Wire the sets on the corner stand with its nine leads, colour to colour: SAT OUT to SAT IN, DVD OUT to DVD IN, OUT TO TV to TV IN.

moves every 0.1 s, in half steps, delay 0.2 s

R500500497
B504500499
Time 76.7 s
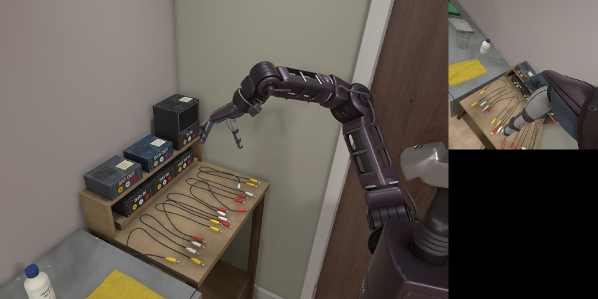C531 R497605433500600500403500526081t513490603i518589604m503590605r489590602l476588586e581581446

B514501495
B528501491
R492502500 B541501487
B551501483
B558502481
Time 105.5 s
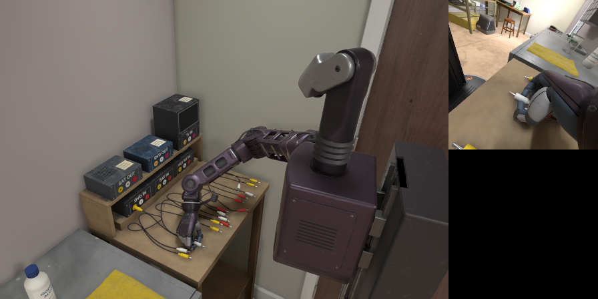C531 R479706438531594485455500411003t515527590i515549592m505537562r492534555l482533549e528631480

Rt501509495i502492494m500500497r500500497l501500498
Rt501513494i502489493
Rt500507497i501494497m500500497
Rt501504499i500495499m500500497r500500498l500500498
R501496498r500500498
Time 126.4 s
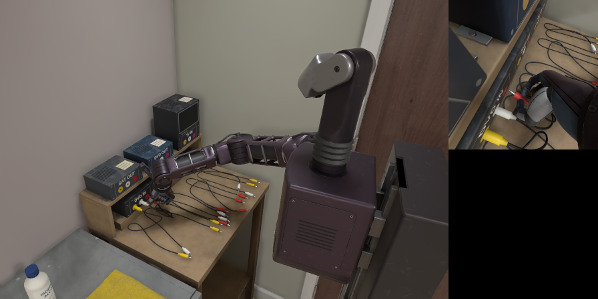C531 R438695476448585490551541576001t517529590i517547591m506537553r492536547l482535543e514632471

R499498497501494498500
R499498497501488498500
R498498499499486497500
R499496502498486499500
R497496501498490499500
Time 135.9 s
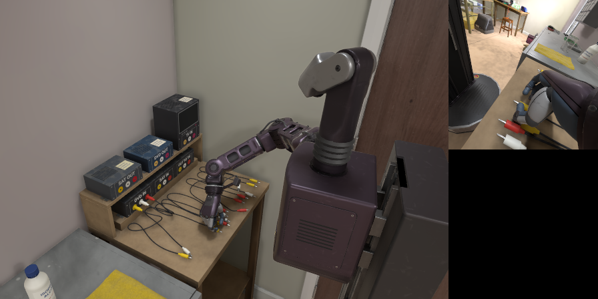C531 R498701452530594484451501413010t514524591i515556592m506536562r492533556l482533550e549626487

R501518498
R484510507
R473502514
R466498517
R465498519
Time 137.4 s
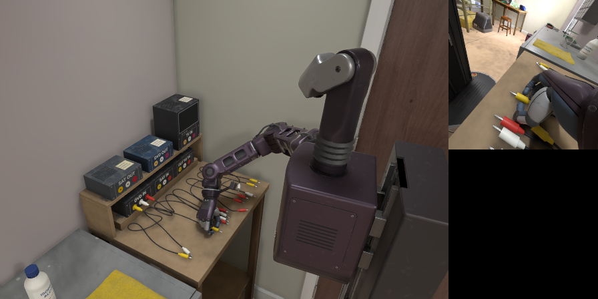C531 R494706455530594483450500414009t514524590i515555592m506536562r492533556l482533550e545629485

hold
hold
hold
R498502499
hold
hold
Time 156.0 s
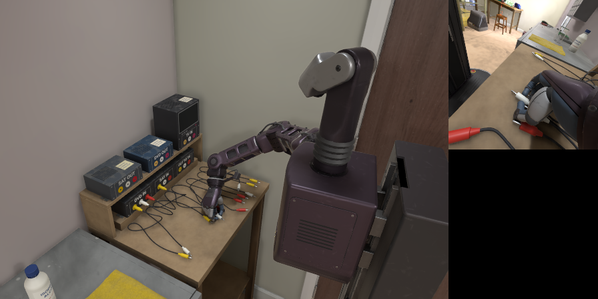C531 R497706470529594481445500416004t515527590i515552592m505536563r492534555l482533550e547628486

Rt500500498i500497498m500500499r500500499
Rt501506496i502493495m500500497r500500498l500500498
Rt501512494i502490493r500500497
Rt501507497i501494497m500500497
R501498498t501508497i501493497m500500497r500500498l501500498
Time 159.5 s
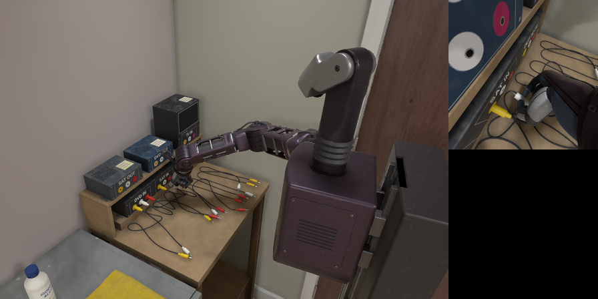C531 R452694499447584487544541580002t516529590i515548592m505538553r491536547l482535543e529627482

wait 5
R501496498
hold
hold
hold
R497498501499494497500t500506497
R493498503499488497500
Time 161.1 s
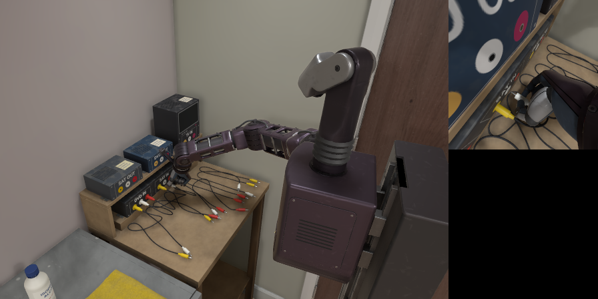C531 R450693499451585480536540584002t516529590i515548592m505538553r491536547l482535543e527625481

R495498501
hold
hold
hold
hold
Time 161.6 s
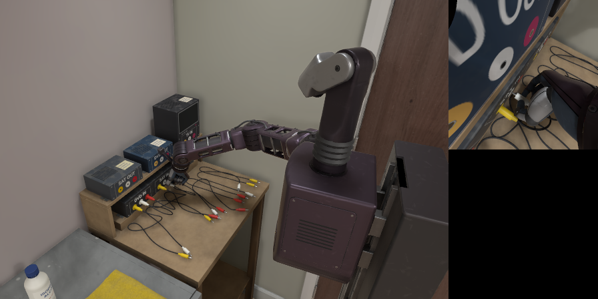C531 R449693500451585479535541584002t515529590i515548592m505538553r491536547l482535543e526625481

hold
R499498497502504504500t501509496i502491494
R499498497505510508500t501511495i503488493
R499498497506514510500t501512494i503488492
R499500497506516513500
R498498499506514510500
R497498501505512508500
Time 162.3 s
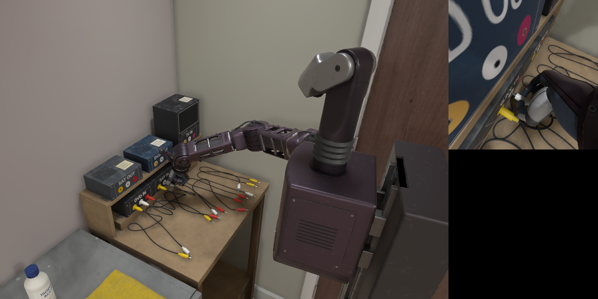C531 R448693500446583485538540583001t515529590i515547592m505538553r491536547l482535543e527626481

R494498499502508504500t502513494i503487492
R491498499500506500500t503515492i503485490
R490496501t504517490i504483487
R487496502500504500500t504520488i504481485
R487496502500506500500t504521487i505479483
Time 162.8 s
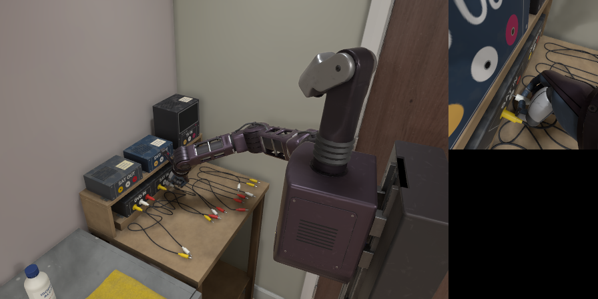C531 R448693501441580492544540580001t514529590i515547592m505538553r491536547l482535543e527627480

R485496502500508500500t505523485i506478481
R484496504502506501500
R484496504502504501500
hold
hold
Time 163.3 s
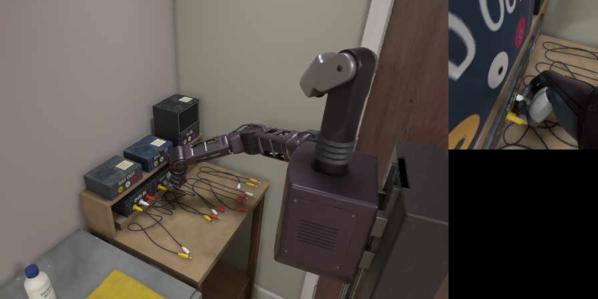C531 R446693502440580496549540578000t512530590i515548592m505538553r491536547l482535543e524628479

hold
R488496500
R486496501
R483496501
R486496501
R496498500
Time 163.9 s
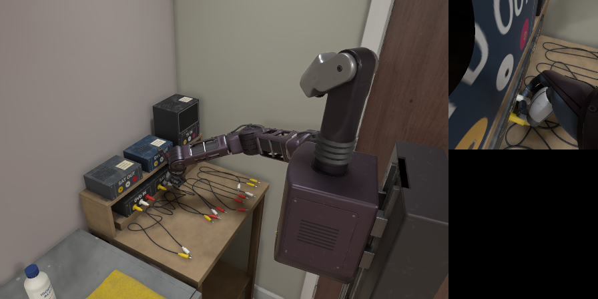C531 R445693502441580496550540577000t512530590i515548592m505538553r491536547l482535543e523628478

R505498496
R506498494500500500500t507523484
hold
hold
R502498497t504518488i504482487
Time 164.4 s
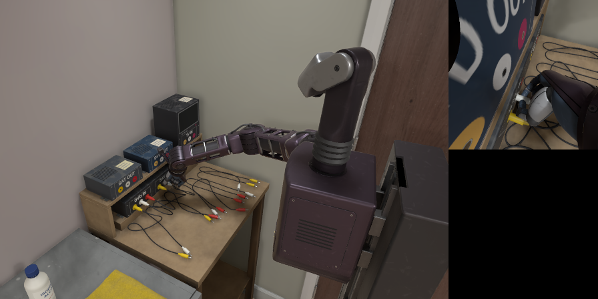C531 R446693502440580496549540577000t513530590i515547592m505538553r491536547l482535543e524628479

R499498497t501507497i501493497
Rt500499500i500501500
Rt500497500i500503500
Rt500495500i500504500
R501498498t501492501i499507499m500499504r500500501l500499503
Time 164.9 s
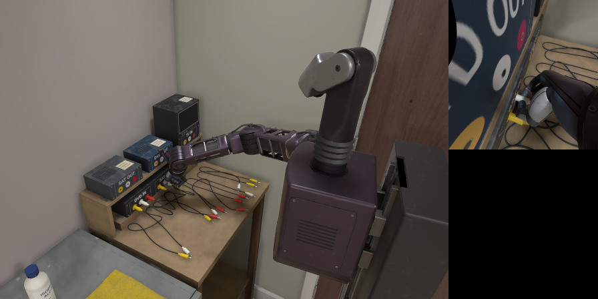C531 R446693502440580496549540577002t513529590i515549592m505538553r491536547l482535543e524628479

R505494499500498500500t501496500i499507499m500500505r500498505
R513488498500496500500i499503500m500500505r500499504l501498505
R524480495500488500500m500500505r501498504l500500503
R536474491500478500500i500499500m500499504r500499503l500500502
R549474488503462499500m500499503l500500501e570470535
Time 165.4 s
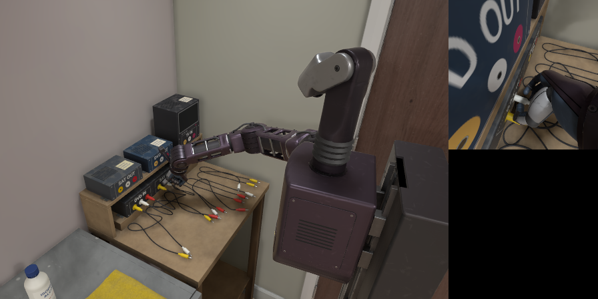C531 R447692502441580495548540578011t514523590i514557592m505537558r491535551l482533547e525627480

R559478484504444498500r500500502l500500501e582466535
R564486482507424497500m500500501e589468530
R562494481509410496500l501500501e584470522
R558502481511400497500r500500501l501499501e572472515
R551506481511398497500
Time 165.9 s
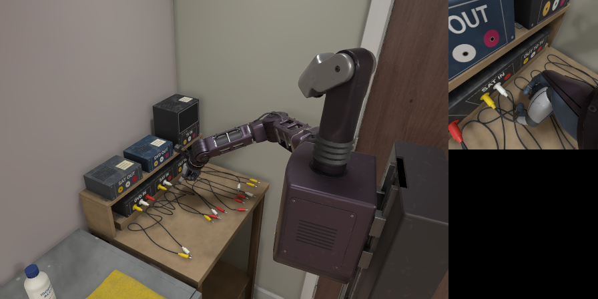C531 R461687498450582471506537593010t514523590i514556591m505536562r492533555l481534549e543621488

R547506484510400499500
R542506483509406501500
R542504483508410502500
R541506482508414502500
R542506481506412501500
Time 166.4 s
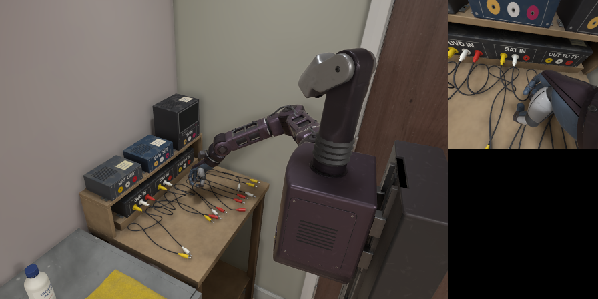C531 R475689493487586451433529568010t514523590i514556591m505536562r492533555l482533550e556615490

R544504477504404500500
R548502475503396502500
R549502473503392502500
R551502472503392502500e473504498
R553502473501392505500
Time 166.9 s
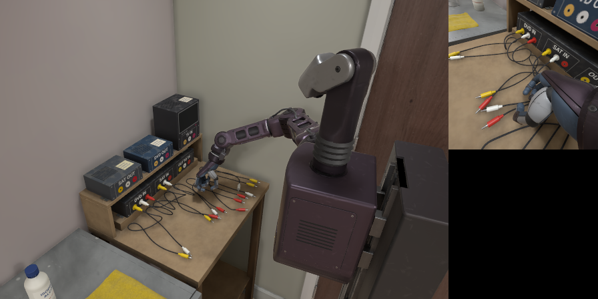C531 R488690488525588461403526496010t514523590i514556591m505536562r492533555l482533550e557618489

R555502474498392508500
R556506473493394512500
R555510474487398513500e482502499
R553514478480406514500e474490501
R545516483479416511500e465486500
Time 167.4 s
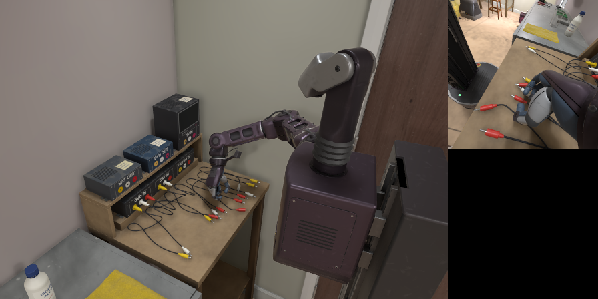C531 R502691483540591493445518418010t514523590i514556591m505536562r492533555l482533550e552620489

R535518488482436508500e466486498
R524516491485456505500e469488498
R513512494492476502500e478492498
R505508496e487496499
hold
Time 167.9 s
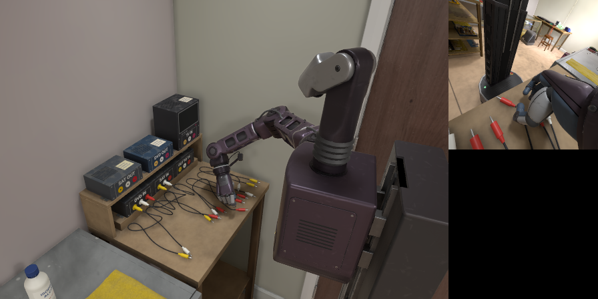C531 R512696480534594500500500400010t514523590i514556591m505536562r492533555l482533550e545617489

hold
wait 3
R513514498
R526528499500502500500
R530536501500504500500
R523534500
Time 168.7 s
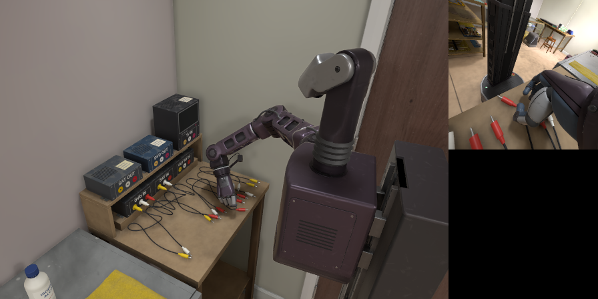C531 R513698480534594501502500400010t514523590i514556591m505536562r492533555l482533550e543616489

R513528498
R504518498
R499508497
hold
hold
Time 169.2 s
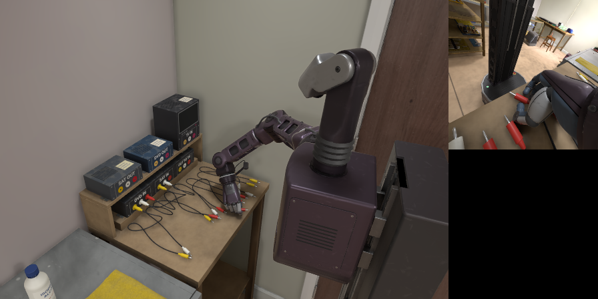C531 R517706480535594500500500400010t514523590i514556591m505536562r492533555l482533550e544620488

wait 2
Rt500501500
Rt501505500i501495500
hold
Rt500504500i500495500
Ri500495500
Ri501495500
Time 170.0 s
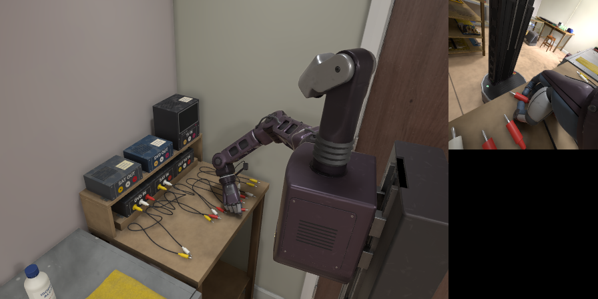C531 R517706480534594500500500400004t515527590i515552591m505536562r492533555l482533550e544621488

Rt500497500i500499500
Rt501503498i501496497m500500499r500501499
Rt501509495i501492494m500500497r500500498l500500498
Rt501513493i502490493r500500497
R501498498t500507497i501494497m500500497l501500498
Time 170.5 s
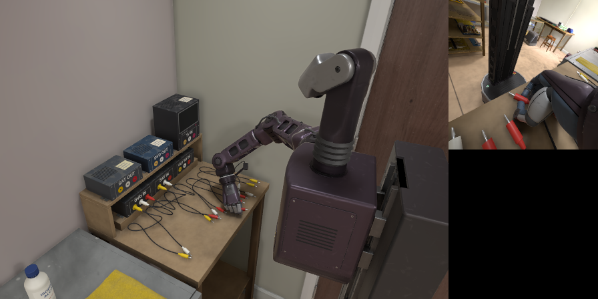C531 R517706480534594500500500400002t515527590i516548591m505536562r492534555l482533550e544621488

R501494498t500504499i500496499m500500497r500500498l501501498
R498486499502502501500i501496499r500500498
R496478500503506499500m500500497r500500498l500500498
R490468501507520497500t501505498i501494498r500500498l500500498
R483460506511536497500
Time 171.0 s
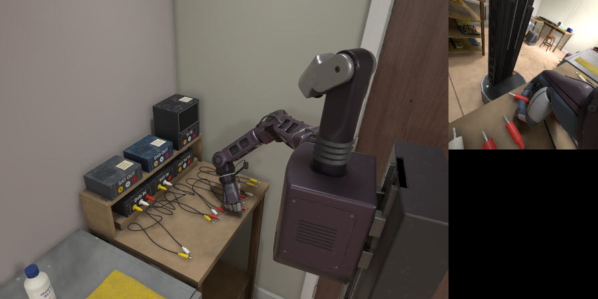C531 R517704480534594500499501400001t515528589i516548591m506537557r492534551l483534546e545620488

R471458510517556494500m500500498r500500498l500500498
R461460514521574492500e528468507
R452466518521588489500t501506498i501494497m500501498r500501498l500501499e525470505
R448470520517598487500t501508497i502492496e523478504
R448478520512602488500t501509496i502491495e524486503
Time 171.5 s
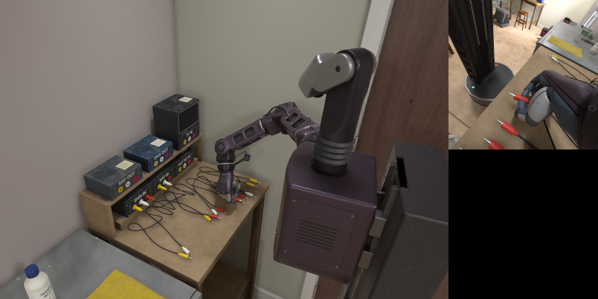C531 R510695483538592496455515412001t515528590i515547592m506537554r492533549l482533544e551613490

R449484523507604492500t502511495i502490494r499501499l500501499e524490503
R451492524503604495500t502512494i501489493e521488501
R451496524499604497500t502513493i502488492r500501499
R452498522498604499500r500501500
R454500519498600499500
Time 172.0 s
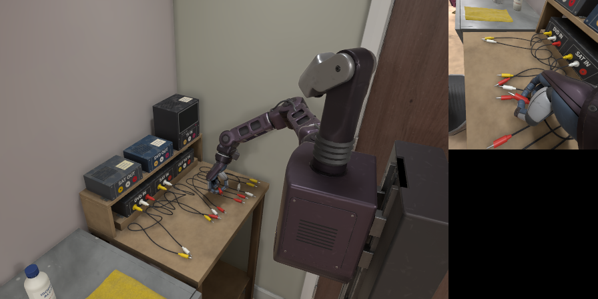C531 R496690489530590469405526483001t515529590i516547591m506538553r491535547l482535543e557609491

R459498515498590499500
R464498513498578499500
R468500511497572498500
R465500512494574499500e481502500
R465500512494576499500e489522498
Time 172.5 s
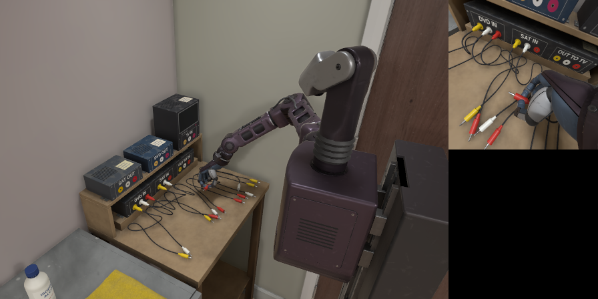C531 R485690493499589455422528556001t515529590i516547591m506538553r492536547l482535543e558606491

R464500513493582496500e488530497
R459500518492592498500e467522497
R452500518491598499500
R449498516490596501500
R450500517490588501500
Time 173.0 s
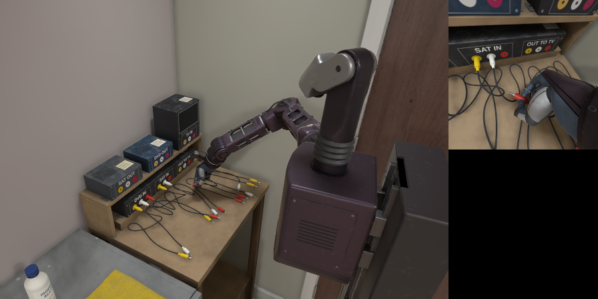C531 R474690497469586460479534592001t515529590i516547591m506538553r492536547l482535543e552610491

R452504518493572500500
R455508517496554502500
R460512516499536502500
R468512514500522500500
R478508510500512500500t501510496i502491495
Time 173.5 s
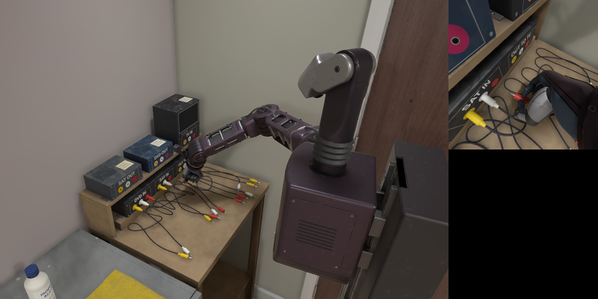C531 R460692503449584482537541583001t515529590i516547591m506538553r492536547l482535543e536614487

R487504506502506501500t500505498i501494498r500501499
Ri501495497
Ri500494497
Rt501506497
hold
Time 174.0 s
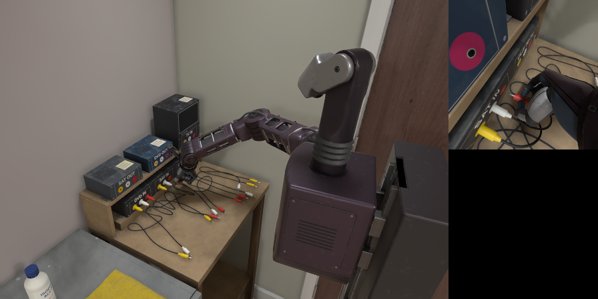C531 R456694506447584487544540580001t515528590i516547592m506538553r492536547l482535542e529617484

hold
hold
hold
R496498500498508499500e484496495
R492498502498512496500
R488498504499512497500
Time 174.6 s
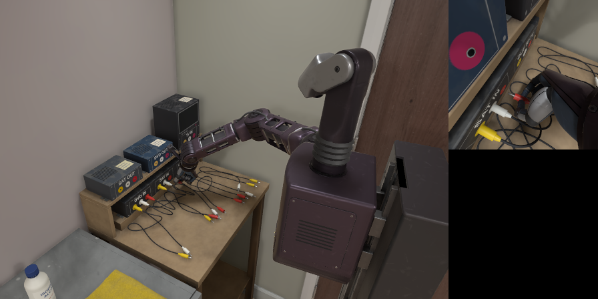C531 R456694506447584487544540580001t515528590i516547592m506538553r492537546l482535542e529617484

R488500504499508497500
R492500502
R495498501
hold
hold
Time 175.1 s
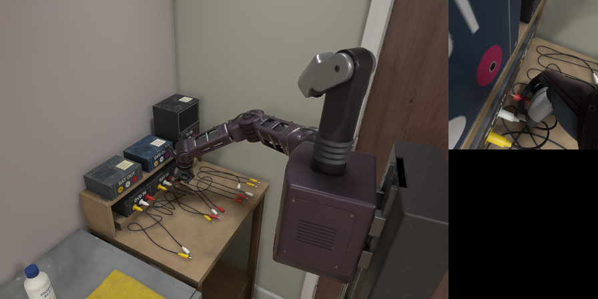C531 R453694507448585489551541576001t515528590i516547592m506538553r492537546l482535542e524617482

hold
hold
hold
R498498499502502504500
R498496499505504508500
R498496499508504510500
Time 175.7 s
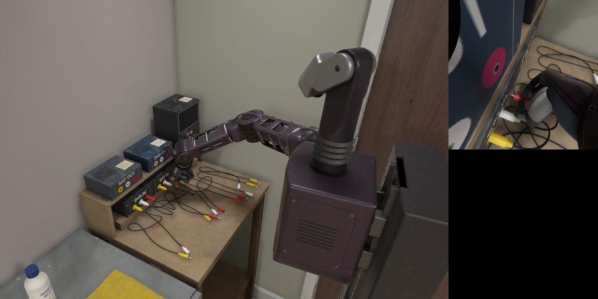C531 R453694507448585490551541576001t514528590i516547592m506538553r492537546l482535542e523617482

R498496499507504511500t502507497i501493496
R497498498506506510500t503508497i502492495
R497496498507504509500t503510496i502490494
R497496498504502505500t503511495
Rt503512494i501488492
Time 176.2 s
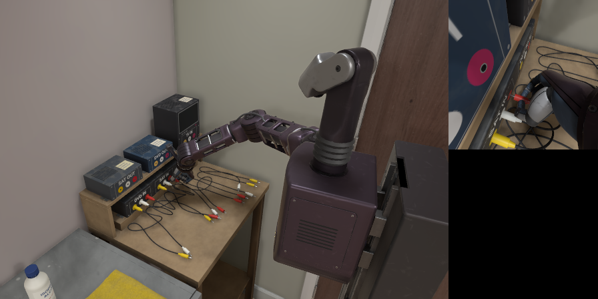C531 R452693508441580497551541576001t515529590i517547592m506538553r492537546l482535542e525618483

R497498498t502513494i500487491
hold
Rt503513493
hold
R498498499t504519489i504482487r500500501
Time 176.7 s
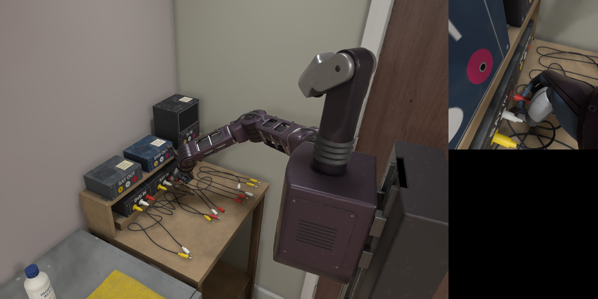C531 R452693508439580498551541576001t515529590i516547592m506538553r492537546l482535542e526618483

R496498500500502500500t504523485i505479483
R492498502500504500500t505524484i506478482
R489498503500504500500
R486498503501506498500
R486498503499508497500
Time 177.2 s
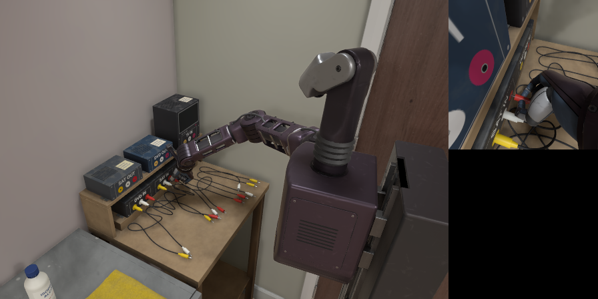C531 R452693508439580499552541575001t514529590i515547592m506538553r492536547l482535542e525618483

R484496504500508500500
R483496506502506501500
R484498504502504501500
hold
hold
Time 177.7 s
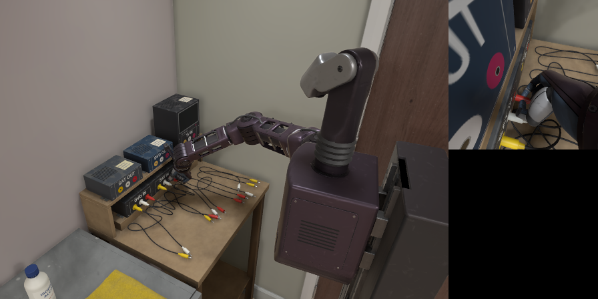C531 R450693509440580503557540572000t513530590i515547592m506538553r492536547l482535542e522619481

hold
R487498502
R485498502
R485498502
R486498501
R497498498
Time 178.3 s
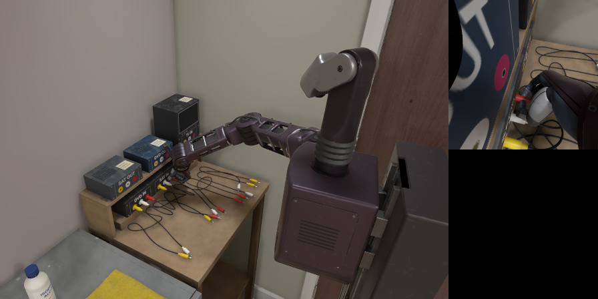C531 R450693509440580503557540572000t513530590i515548592m506538553r492536547l482535542e521619480

R505498496
R508498495
hold
R503498495
hold
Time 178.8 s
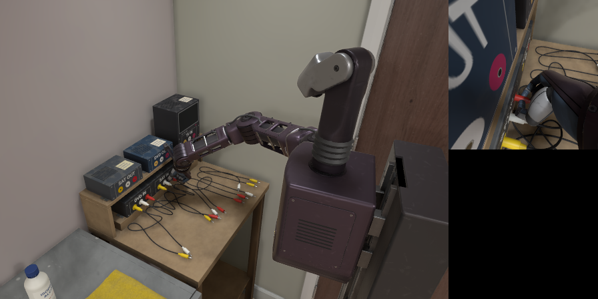C531 R450693509440580503556540572000t514529591i515547592m506538553r492536547l482535542e522619481

hold
R502498497t504513493i503487492
R501498498t499500500i500499500
Rt500498500i500502500
Rt500496500i499504500
Rt501493500i499508499m500499502r500500501l500499501
Ri499508499m500500505r500497503l500498504
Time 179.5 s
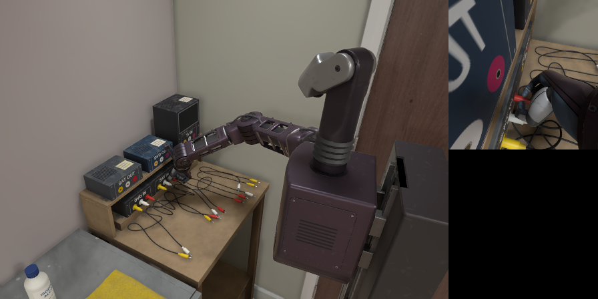C531 R450693509440580503557540572003t514527591i515549592m506538553r492536547l482535542e523619481

R505494496500496500500t500498500i499504500m500500505r500499503l500499503
R512488496500490500500i500501500m500500505r500497504l501498503
R524480495500480500500i500499500m500500505r500499505l501499504
R533474492502470501500e554472527
R544474484503454499500m500500502e570468530
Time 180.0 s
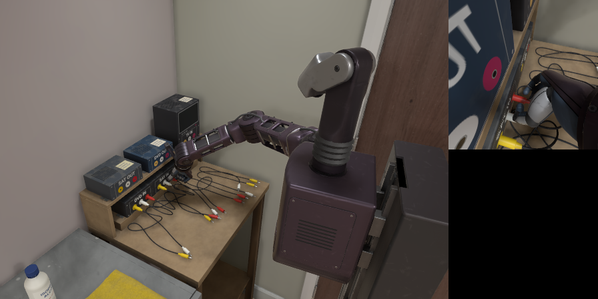C531 R452692508440580500553540575011t514523591i514556592m506537559r492534552l482533546e524618482

R550478474504438498500e579472528
R548488466508422495500r500500501l500500501e580478522
R542496460510410494500e565482516
R533504457512400496500
R526506457514400497500
